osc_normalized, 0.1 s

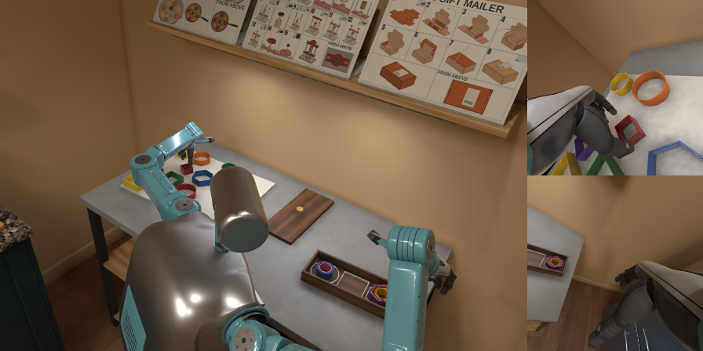R 436 -363 390, 0 0 -100, 100 0 0, 96, tips 15 -12 123, 21 106 124, 4 106 125. L 301 808 64, 0 0 -100, 10 -100 0, 39, tips 15 -10 125, 15 -84 125, 7 -44 74. Base. Camera -190 -759 1110, 40 72 -56, 89 -45 6

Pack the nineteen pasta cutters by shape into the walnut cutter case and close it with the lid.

[0.000, 0.000, 0.000, 0.000, 0.000, 0.000, -1.00, 0.000, 0.000, 0.000, 0.000, 0.000, 0.000, 0.000, 0.000, 0.000, 0.001, -0.001, -0.057, 0.001, 0.000, 0.014, 0.42, 0.000, -0.038, 0.000, 0.000, 0.038, 0.000, 0.000, 0.000, 0.000, 0.000, 0.000, 0.000]
